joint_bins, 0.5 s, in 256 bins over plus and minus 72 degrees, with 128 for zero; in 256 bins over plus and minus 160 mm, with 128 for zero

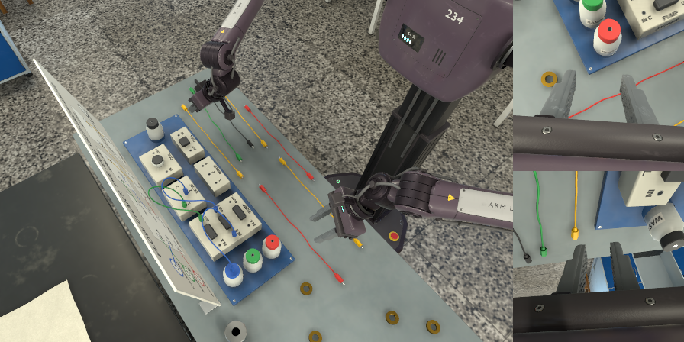R joints 43 61 -66 88 -64 -55 5, 495 -463 122, 25 -52 -81, 96 21 16, 24. L joints 65 55 -92 115 -36 -33 97, 496 111 189, 50 -30 -81, -51 -86 0, 46. Torso joints 920. Base. Camera 843 300 1046, -33 -41 -85, -79 61 1

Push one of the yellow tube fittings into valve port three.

131 128 105 117 162 116 95 56 115 149 114 151 154 116 109 108 128 128 128 128
